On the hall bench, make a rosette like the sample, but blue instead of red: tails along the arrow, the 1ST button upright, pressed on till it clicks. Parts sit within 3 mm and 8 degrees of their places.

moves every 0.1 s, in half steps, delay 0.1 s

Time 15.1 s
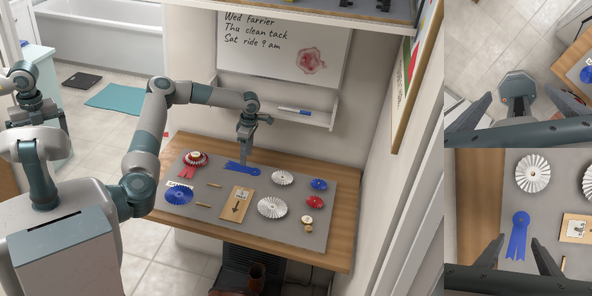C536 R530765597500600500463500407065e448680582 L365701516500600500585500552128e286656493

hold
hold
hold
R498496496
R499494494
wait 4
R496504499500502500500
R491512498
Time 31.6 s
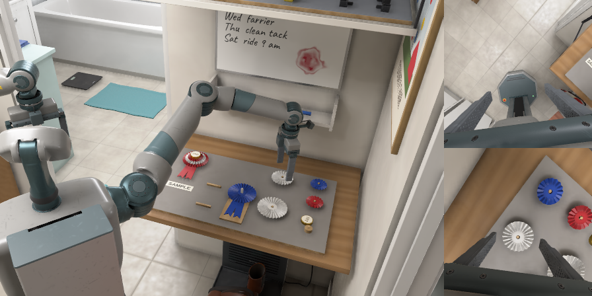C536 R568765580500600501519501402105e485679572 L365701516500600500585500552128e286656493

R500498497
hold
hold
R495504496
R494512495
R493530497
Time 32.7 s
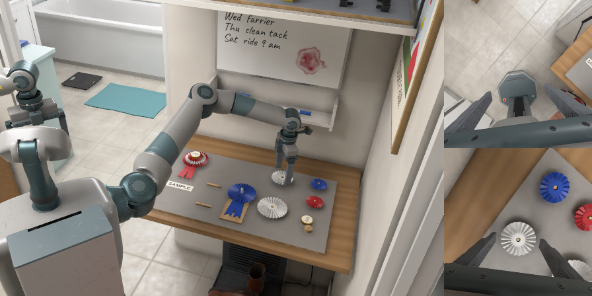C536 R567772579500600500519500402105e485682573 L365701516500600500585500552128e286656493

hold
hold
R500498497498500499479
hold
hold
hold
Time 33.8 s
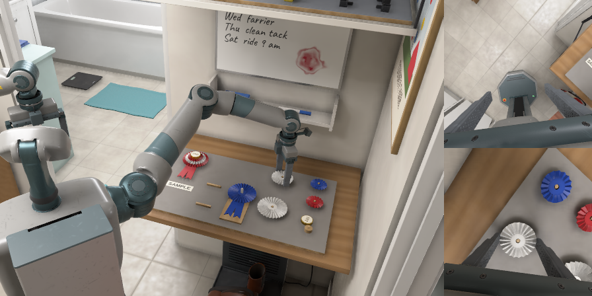C536 R567773579500600500519500402087e485683573 L365701516500600500585500552128e286656493

R495448496500502500500
R488436493502506501500
R473446483500520500500
R453464472500536500500
R430484459500556500500
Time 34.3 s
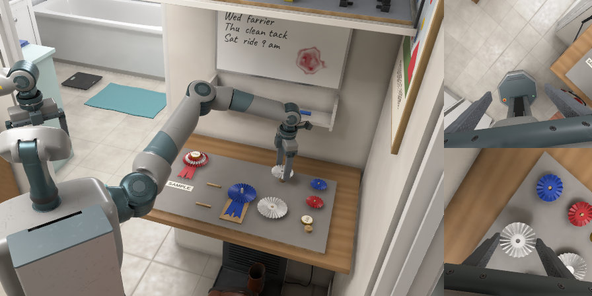C536 R566765579500600500515500401087e483679573 L365701516500600500585500552128e286656493

R411492448500572500500
R397496440500586500500
R389496433499592502500
R386498434499596502500
R388498432499594502500
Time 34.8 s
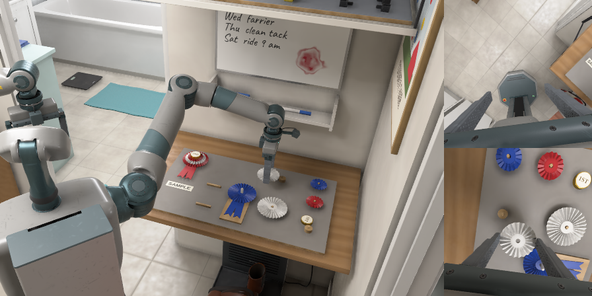C536 R549763569501600501467501406087e466676578 L365701516500600499585500552128e286656493

R394502437499588502500
R405506443499578502500
R427512456499560502500
R448514468499542502500
R471512482
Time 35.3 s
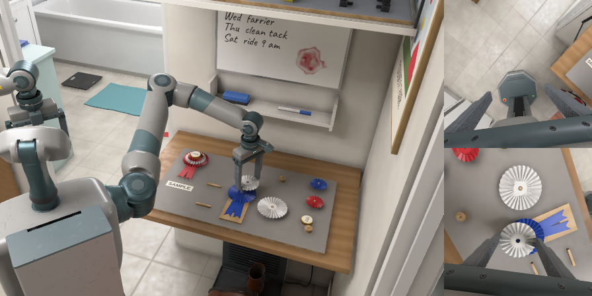C536 R529764558501600500420501440087e449677581 L364701516500600499585500552128e286656493

hold
hold
hold
hold
R500502497502500501500
R500508497
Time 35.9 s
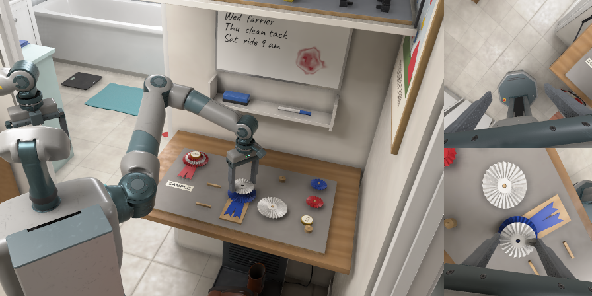C536 R525765556500600500414500448087e447679581 L365701516500600500585500552128e286656493

R500520497
R500530497
R500534497
R500530497
R500518497
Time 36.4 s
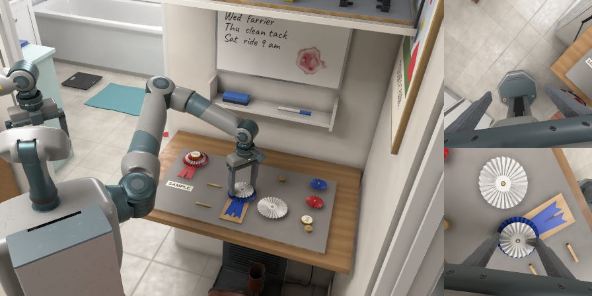C536 R525771556500600500414500448087e448681582 L365701516500600500585500552128e286656493

hold
hold
hold
R500498497500500500514
hold
hold
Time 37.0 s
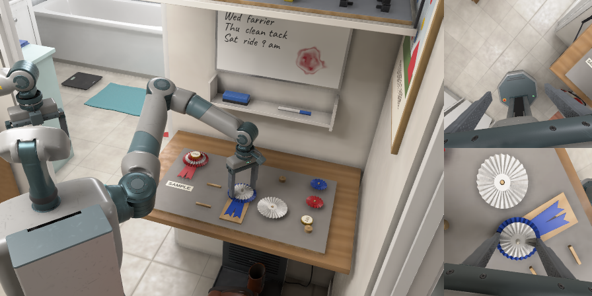C536 R525772556500600500414500448089e448682582 L365701516500600500585500552128e286656493

hold
R500494497
R500480497
R501462498
R508446499
R522442502500500500482
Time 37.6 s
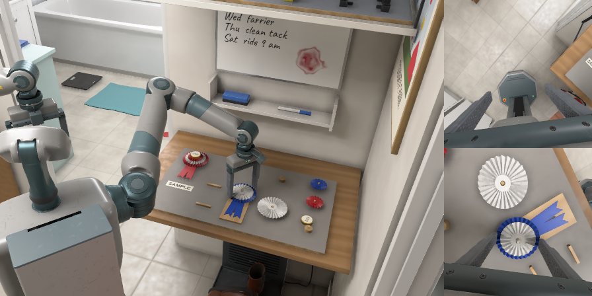C536 R525770556500600500414500448101e448681582 L365701516500600500585500552128e286656493

R555456509
R593476516
R624492521
R640498524
R648498525
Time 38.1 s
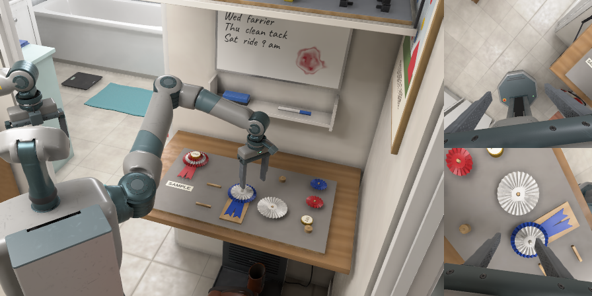C536 R537763558500600500414499448083e458679580 L365701516500600500585500552128e286656493

R649498526
R649498526
R651498527
R651498527
R651498527
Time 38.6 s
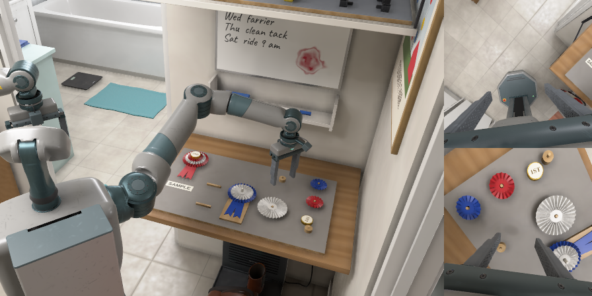C536 R567763564499600499414499448083e485684574 L365701516500600500585500552128e286656493

R642500525
R632500525504502498500
R612504521
R588510515
R556512510
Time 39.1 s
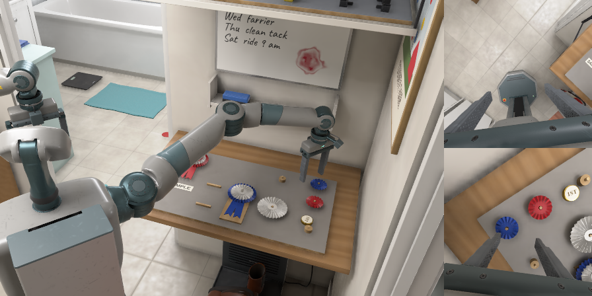C536 R596763569499600499414498449083e512693557 L365701516500600500585500552128e286656493

R529508506
hold
R503498500501500498500
hold
hold
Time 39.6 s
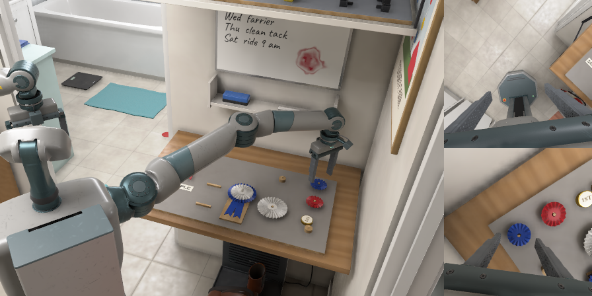C536 R603765571499600500414500449083e521696550 L364701516500600500585500552128e286656493

hold
R498506493
R496514489
R496528489
R496538492
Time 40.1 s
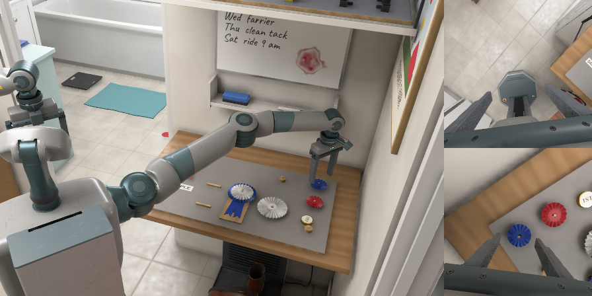C536 R603766570500600500414500449083e520697550 L365701516500600500585500552128e286656493

R498540496
R498532496
R498518496
hold
hold
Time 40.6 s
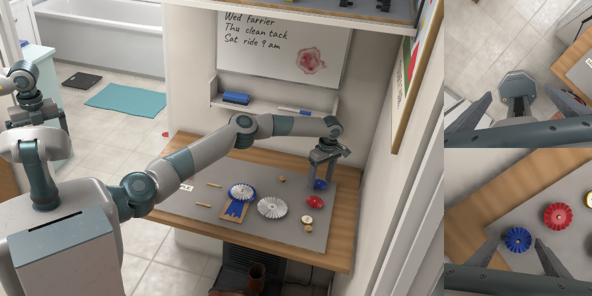C536 R603773570500600500414500449083e520699551 L365701516500600500585500552128e286656493

hold
hold
R500498497500498500479
hold
hold
hold
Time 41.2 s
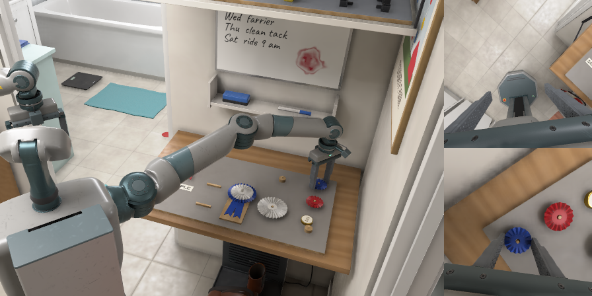C536 R603774570500600500414500448064e520699551 L365701516500600500585500552128e286656493

R500488497
R500470497
R493450497
R484436495
R464440491
R433458487
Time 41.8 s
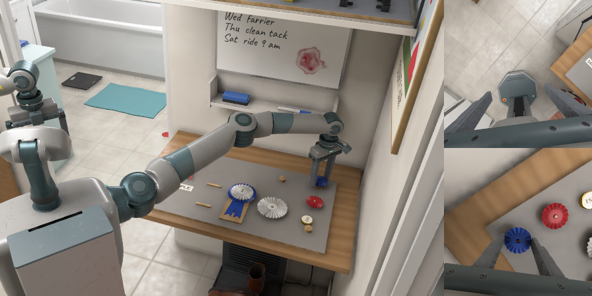C536 R602768569500600500414500448064e519697552 L365701516500600500585500552128e286656493

R404478481
R376492474
R359498471
R350500469
R346498468
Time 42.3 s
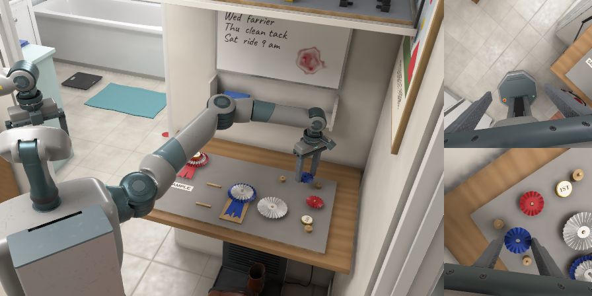C536 R584763566500600501414501448064e499687566 L365701516500600499585500552128e286656493

R346498468
R346498468
R346500468
R347500469
R350502469
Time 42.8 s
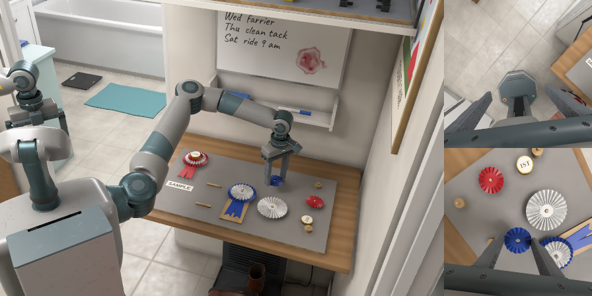C536 R553763561501600501414501448064e472680577 L365701516500600499585500552128e286656493

R359504471
R386512475
R417514482
R456512487
R479506494
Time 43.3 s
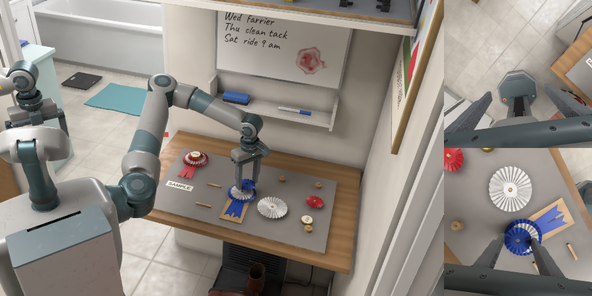C536 R528764556501600501414501448064e449678581 L364701516500600499585500552128e286656493

hold
hold
hold
R498500499
R498506499
R498516499
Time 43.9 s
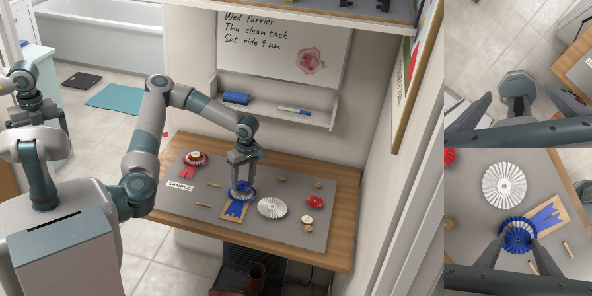C536 R525765555500600500414500448064e447678581 L365701516500600500585500552128e286656493

R500526497
R500528497
R500524497
R500514497
hold
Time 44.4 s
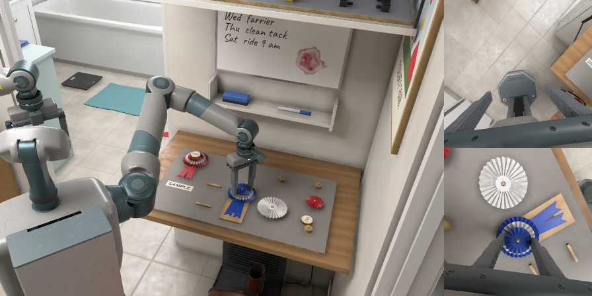C536 R525770556500600500415500448064e448681582 L365701516500600500585500552128e286656493

hold
hold
R500498497500500500515
hold
hold
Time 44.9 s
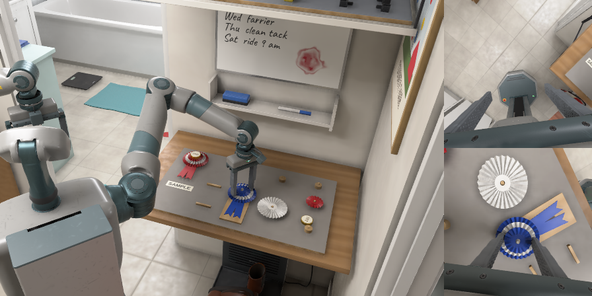C536 R525771555500600500414500448079e448681582 L365701516500600500585500552128e286656493

hold
R500496497
R500480497
R501462496
R508450493
R521450486501500498482
R551464469
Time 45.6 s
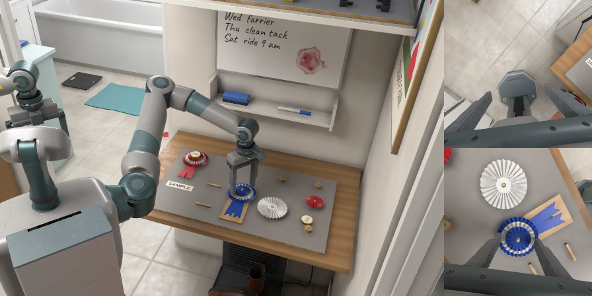C536 R525767555500600500414500448079e448679581 L365701516500600500585500552128e286656493

R583480452
R611492436
R626498427
R633498422
R631498421
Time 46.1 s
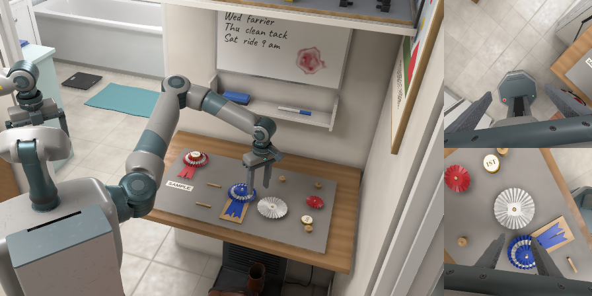C536 R542763547500600500414500448061e466678578 L365701516500600500585500552128e286656493

R633498422
R633498422
R633498422
R627500426
R604506438500502497500
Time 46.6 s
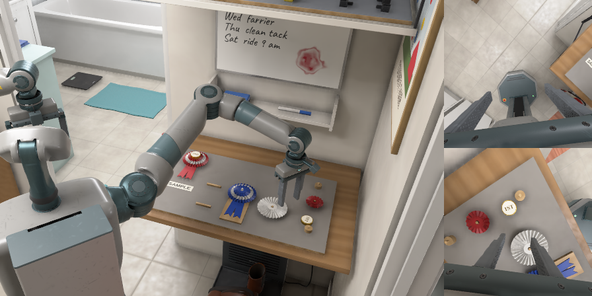C536 R569763531499600500415499448061e494682568 L365701516500600500585500552128e286656493

R576512454
R543510473
hold
R507500495
hold
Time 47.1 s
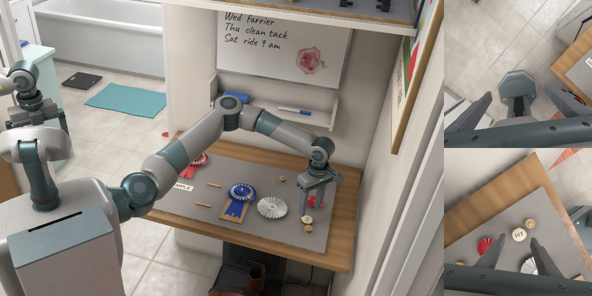C536 R584765523500600500414500449061e508686559 L365701516500600500585500552128e286656493

hold
hold
hold
R495504496502500501500
R492510494
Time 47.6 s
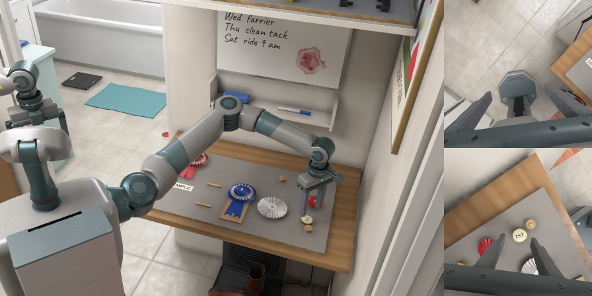C536 R584765523501600500414500449061e508686559 L365701516500600500585500552128e286656493

R492524494
R494536495
R497546497
R500548497
R500540497
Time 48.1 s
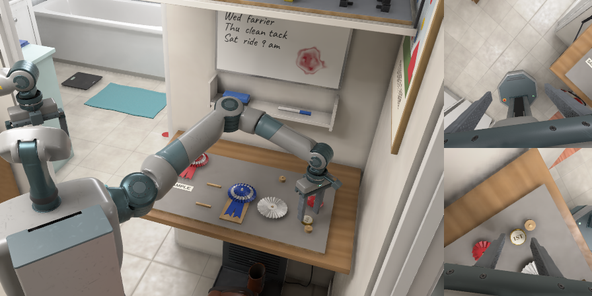C536 R583771522500600500414500449061e509687559 L365701516500600500585500552128e286656493

R500528497
R498514496
hold
hold
R498498499
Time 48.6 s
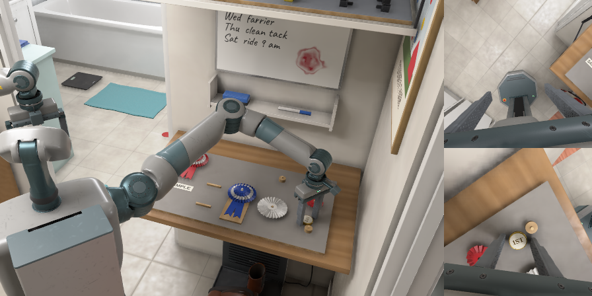C536 R583776522500600500414500449061e510689559 L365701516500600500585500552128e286656493

hold
hold
hold
R500498497500500500471
hold
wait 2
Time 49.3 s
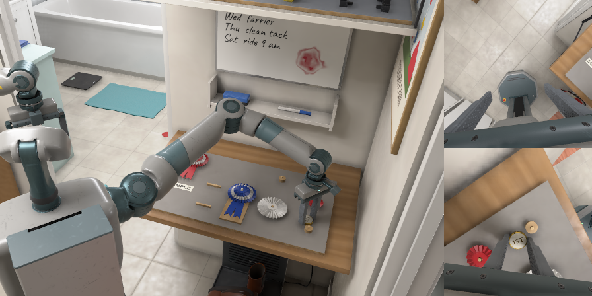C536 R583776522500600500414500449042e510689559 L365701516500600500585500552128e286656493

R500496497
R500480497
R498460499500498500500
R494434501500494500500
R485418506500488500500
R462428518500470500500
R438450532502450501500
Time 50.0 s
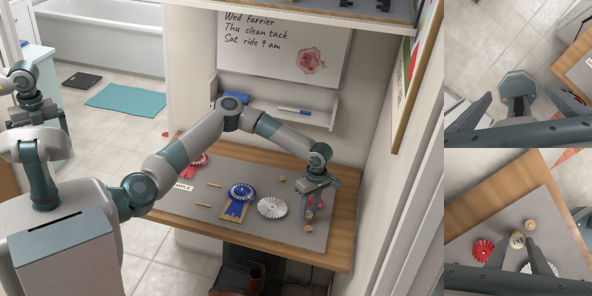C536 R582768523500600500415500447042e508686560 L365701516500600500585500552128e286656493

R412476547502426501500
R394490558499408502500
R384496563499398502500
R379496567499394502500
R380496565500394500500
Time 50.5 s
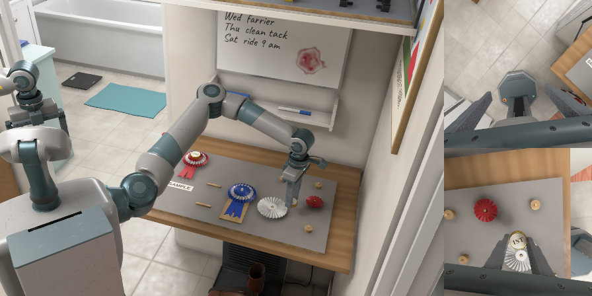C536 R566762532500600500451500413042e491678568 L365701516500600500585500552128e286656493

R380496565502394501500
R380498565502392501500
R380498565500394503500
R384500563499398502500
R394502558499408502500
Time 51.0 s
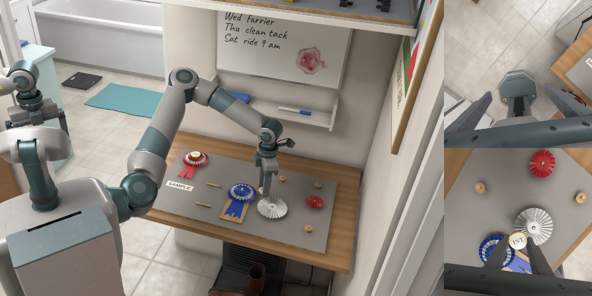C536 R542762546500600500524500403042e467667574 L365701516500600500585500552128e286656493

R416508543500428500500
R440512529502450501500
R467510515
R485506506502488501500
hold
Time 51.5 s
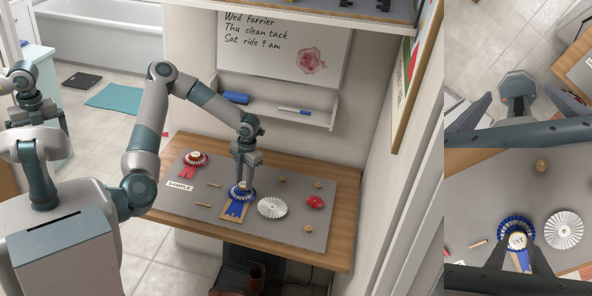C536 R525764555500600500566500425042e451662575 L364701516500600500585500552128e286656493

hold
hold
hold
R501502498500502500500
R501508498
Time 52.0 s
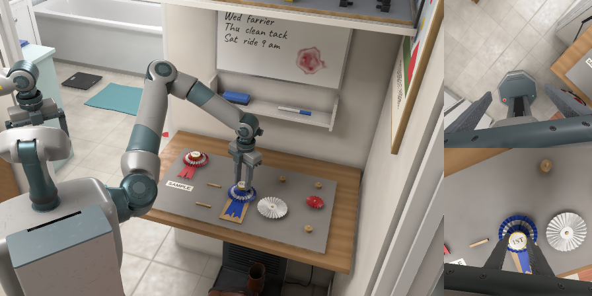C536 R525764556500600500567500426042e451662575 L365701516500600500585500552128e286656493

R501514498500504500500
R500516497
R500518497
R500518497
R500518497
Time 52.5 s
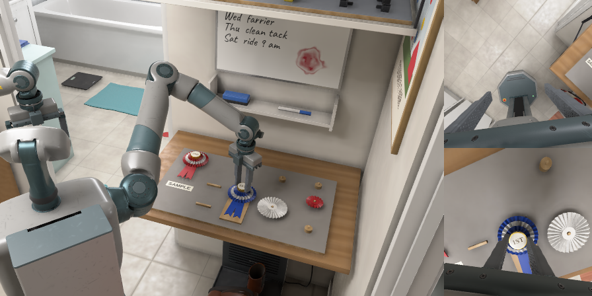C536 R525767556499600500566500425042e452664575 L365701516500600500585500552128e286656493

R500518497
R500520497
R500524497
R500524497
hold
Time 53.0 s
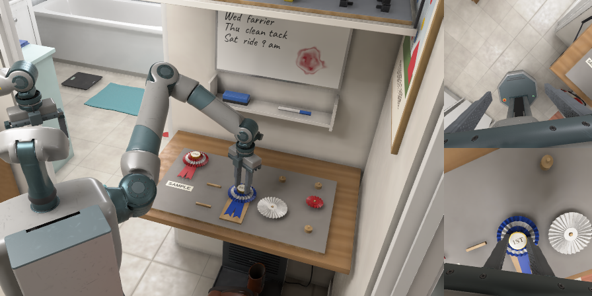C536 R525769556500600500566500425042e452665576 L364701516500600500585500552128e286656493

hold
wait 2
R500512497
R500506497
R500500497
R500496497
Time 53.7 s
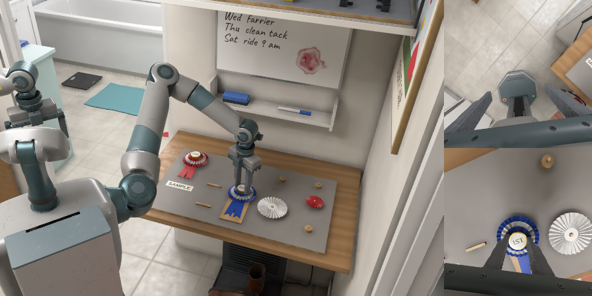C536 R525769556500600500566500425042e452665576 L364701516500600500585500552128e286656494

R500494497500500500500
R500492497
hold
hold
hold
